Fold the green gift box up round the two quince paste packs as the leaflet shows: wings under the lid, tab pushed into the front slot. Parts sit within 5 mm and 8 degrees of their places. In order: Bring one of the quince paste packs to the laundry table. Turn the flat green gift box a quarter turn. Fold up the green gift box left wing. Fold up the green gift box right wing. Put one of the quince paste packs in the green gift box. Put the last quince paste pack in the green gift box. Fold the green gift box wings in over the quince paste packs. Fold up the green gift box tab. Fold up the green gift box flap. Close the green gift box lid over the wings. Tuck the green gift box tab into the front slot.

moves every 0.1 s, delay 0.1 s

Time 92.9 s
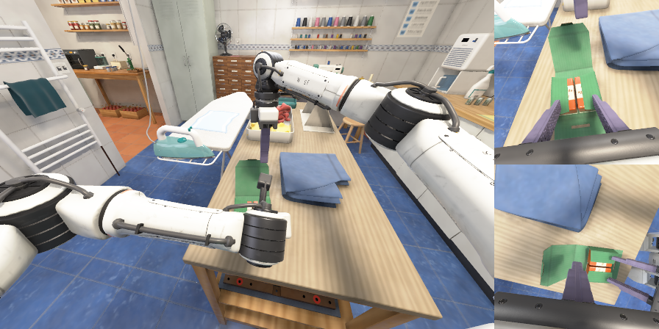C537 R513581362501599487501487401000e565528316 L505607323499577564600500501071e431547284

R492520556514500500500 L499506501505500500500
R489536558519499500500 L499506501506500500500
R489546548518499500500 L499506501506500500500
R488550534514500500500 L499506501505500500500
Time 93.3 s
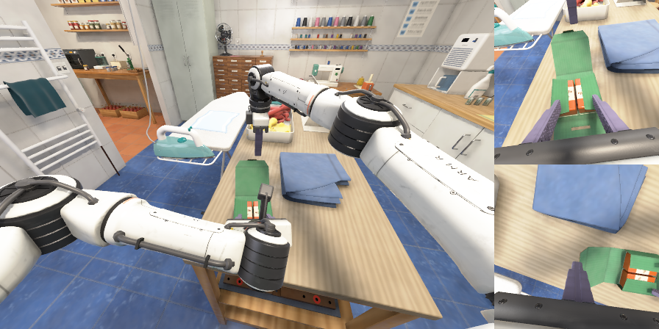C537 R510592385501600508502508400000e548531316 L505606323499569572600500501071e432548284

R489548518508500500500
R491541506 L499506501500500500500
R495525502
hold
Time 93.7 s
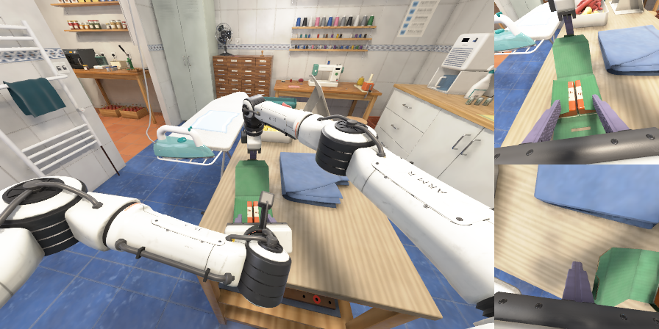C537 R506611391501599517501517401000e544542315 L505606323499566575600500502071e433548284

R499501501
hold
R500500498499500501500
R498497484493500500500
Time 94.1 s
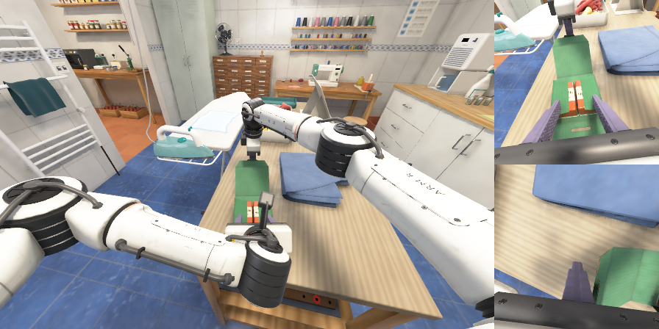C537 R505611391500598517502517402000e545542316 L505606323499566575600500502071e433548284

R498491469487500500500
R498481464485500500500
R500475466485500500500
R500475464484500500500
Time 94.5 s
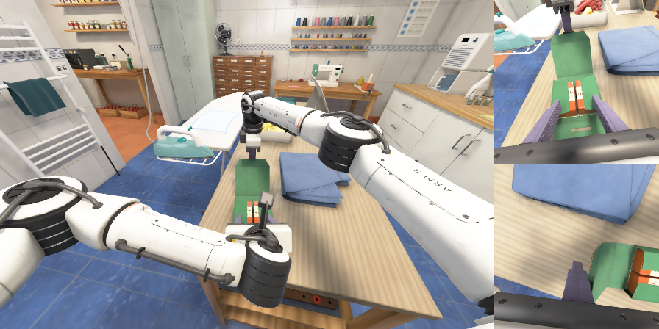C537 R505605378500600500501500400000e546539316 L505606323499566575600500502071e433548284

R500483460483500500500
R501502461487500500500
R501522466492500499500
R501536479497500500500
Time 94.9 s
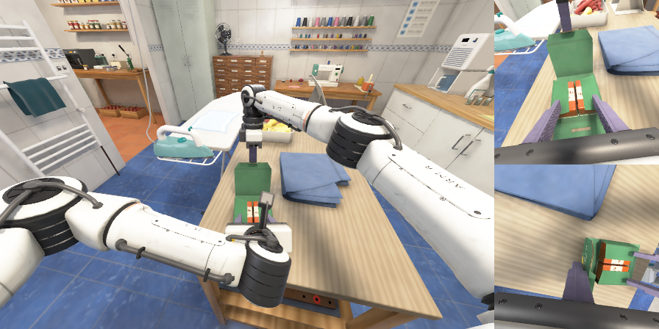C537 R505602362501598480501480402000e550537316 L505606323499566575600500502071e433548284

R500541492500500500500
R500531498
R500515500
R500501498
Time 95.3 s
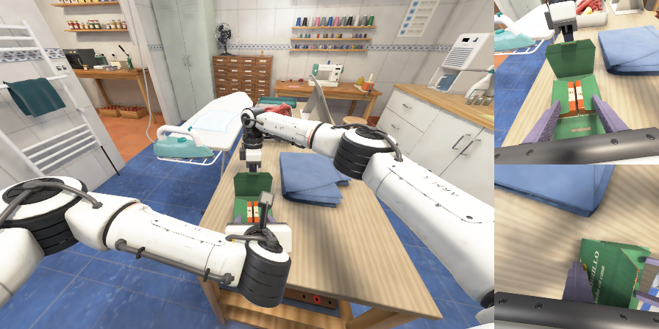C537 R505615358501598479501479402000e556545317 L505606323499566575600500502071e433548284

R500493495
R500488491
R500486488
R500487485
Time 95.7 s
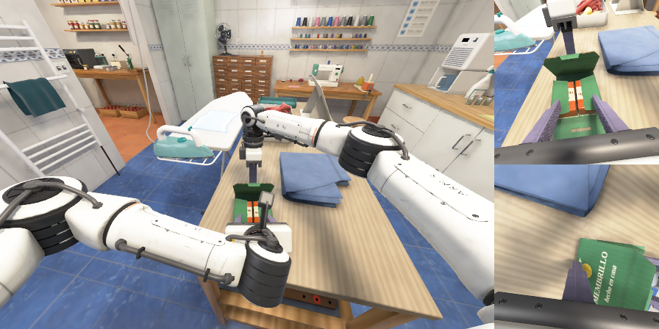C537 R505612355501598480501480402000e558544317 L505606323499566575600500502071e433548284

R500489484
R500492483
R500494484
R500497485
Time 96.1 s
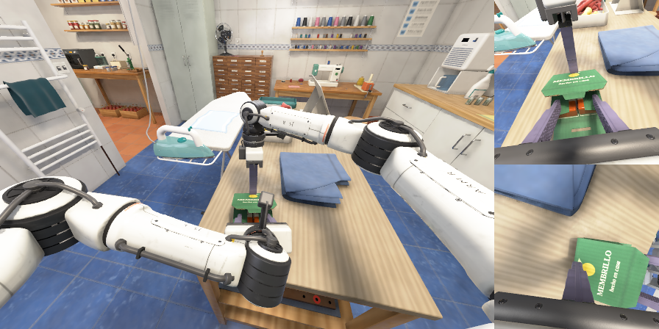C537 R505607348501598480501480402000e564542317 L505606323499566575600500502071e433548284

R500499487
R500500493
R500500498
hold
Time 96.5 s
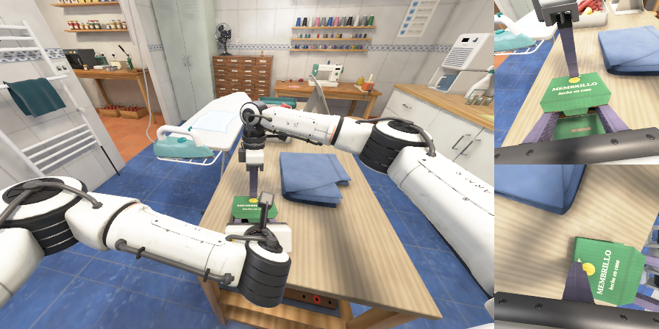C537 R505606344501598480501480402000e568542317 L505606323499566575600500502071e433548284

hold
hold
hold
R500502501
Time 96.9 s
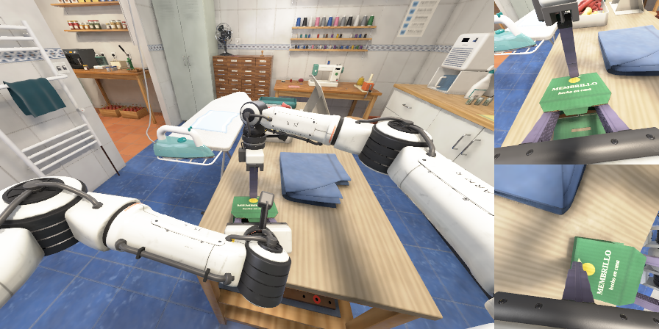C537 R505606344501598479501479402000e568542317 L505606323499566575600500502071e433548284

R499502501
R499502501
hold
hold
R496494499500500500540
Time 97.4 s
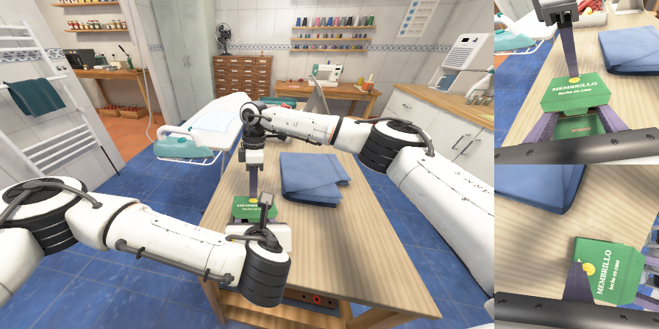C537 R505606344501598479501479402000e567542317 L505606323499566575600500502071e433548284

R492487498500500500540
R490484497500500501540
R490485496500500500540
R490489496500500500540
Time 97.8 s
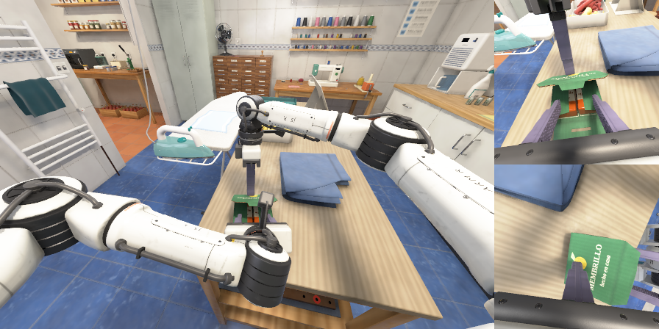C537 R503601343501598479502479402001e566540317 L505606323499566575600500502071e433548284

R490494497500500500540
R491498497500500500540
R492500497500500500540
R494501497500500500540
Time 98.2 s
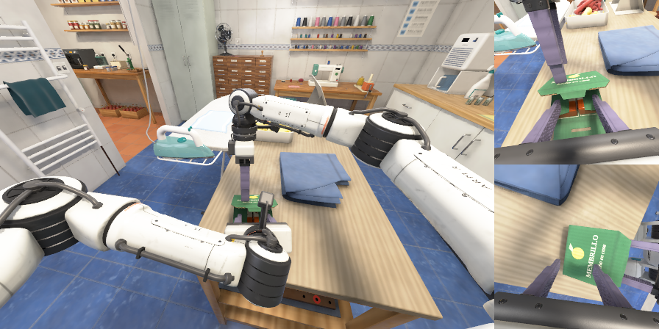C537 R498598341501598480502480402092e562538317 L505606323499566575600500502071e433548284

R495501498500500500526
hold
L500505499
L500499498
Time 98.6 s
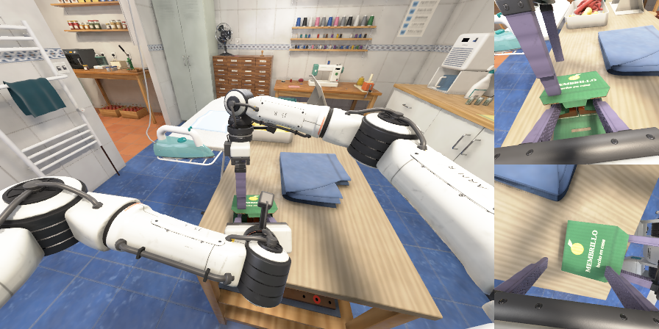C537 R496598340501598480502480402128e561538317 L505606323499566575600500502071e433548284

L500493495
L500492485498500500500e500493501
L500496477498500500500
L500499484
